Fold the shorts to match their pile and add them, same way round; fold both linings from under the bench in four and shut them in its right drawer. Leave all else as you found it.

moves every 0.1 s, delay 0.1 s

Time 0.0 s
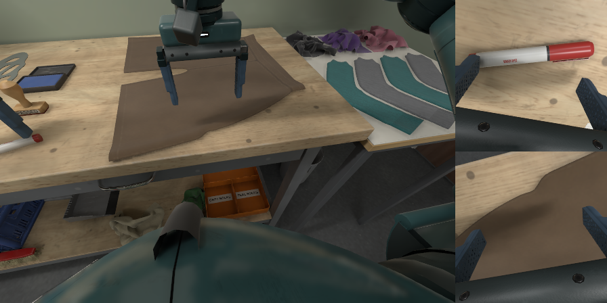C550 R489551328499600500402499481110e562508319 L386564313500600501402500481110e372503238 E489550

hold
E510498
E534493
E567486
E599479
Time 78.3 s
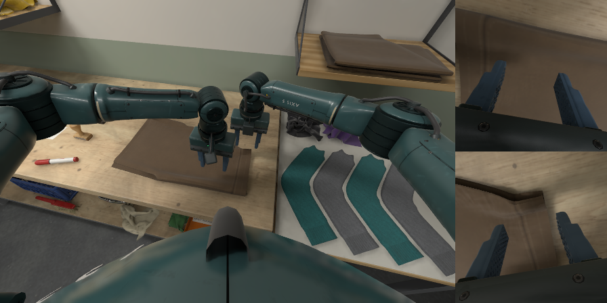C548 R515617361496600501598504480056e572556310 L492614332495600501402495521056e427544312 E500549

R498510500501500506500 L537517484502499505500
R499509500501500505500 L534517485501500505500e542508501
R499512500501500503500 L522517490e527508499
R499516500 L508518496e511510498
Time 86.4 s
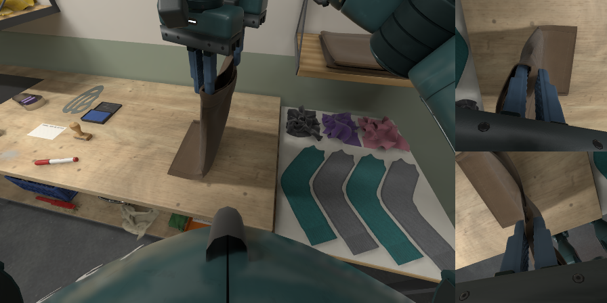C548 R503543360496600503589505456008e556513310 L487543328495600503411494545011e421502302 E500549

R505467496502508504500 L497468500502507503500e507471484
R506467496502508503500e504481492 L497468500502507503500e508473484
R505468497502508503500e503478490 L496468501501508503500e509473483
R505470496502508503500 L496470501501508503500e509475482
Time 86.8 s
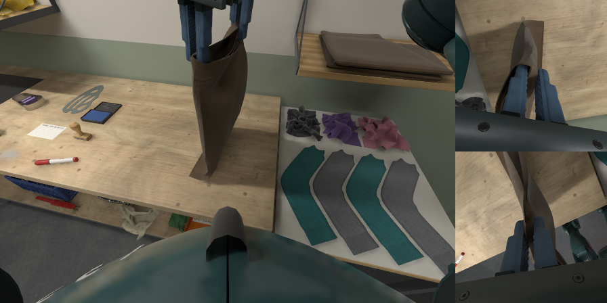C548 R505530359491599506584511447008e558507307 L485530329491599506416489553011e423492297 E500549

R505480494502510502500 L498480502502509503500e506485489
R506491493501511502500 L499491504502511502500e502495496
R506496494501512501500 L500497506502512501500
R506497493501512501500 L500497507501512501500
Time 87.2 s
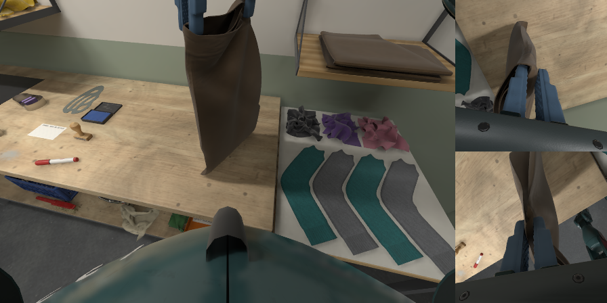C548 R507522356489599510574515434008e562501304 L484521330489599511427485566011e426486292 E500549

R506496492502512501500 L499497506501512501500
R507496492502512501500 L500497505502512500500
R507496492501513500500e512492493 L500497505502512500500
R507496493501513500500e511488491 L500497505501512501500
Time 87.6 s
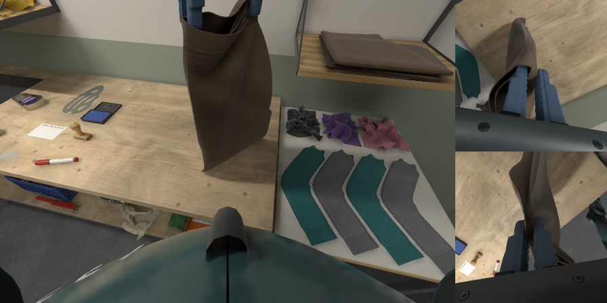C548 R510520353490598515560518422008e568499302 L484520333491598515440482578011e425487293 E500549

R506496492502512501500e511490491 L499497506501512501500
R507496492502512501500 L500497506502512501500
R507496492501512501500 L500496505502512501500
R507496492501512501500 L500496505501512501500
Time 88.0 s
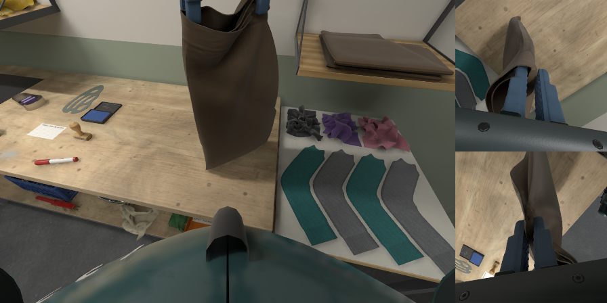C548 R513518349492598519544520413008e573496299 L484518335492598519456480587011e425487293 E500549

R506496492501512501500 L500497505501512500500
R506495493502512501500 L500497505502512500500
R506496492502512500500 L499497505502512501500
R507496492501512501500 L500497505501513501500e498499499
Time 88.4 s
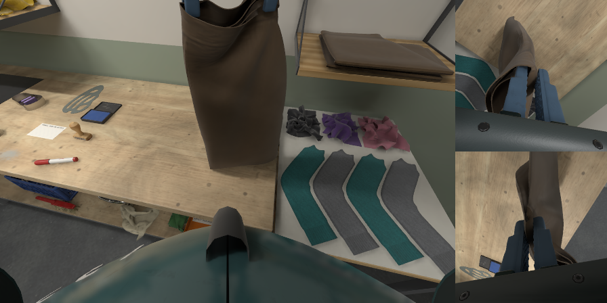C548 R516517346495597522528523407008e576494297 L484517337495597522473477593011e424489294 E500549

R507496492501512501500 L500497506501512501500
R507496492501512501500e507491491 L501496505502512501500
R507496492501513500500e506487487 L500497505502512501500
R507496492502512500500e505489489 L500497505501511500500
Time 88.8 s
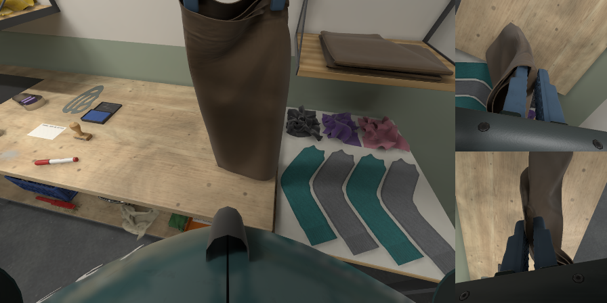C548 R519516343498597525510525404008e579490293 L484516340498597525491475596011e423489294 E500549

R504497495501507501500 L500498503500507500500
hold
hold
hold
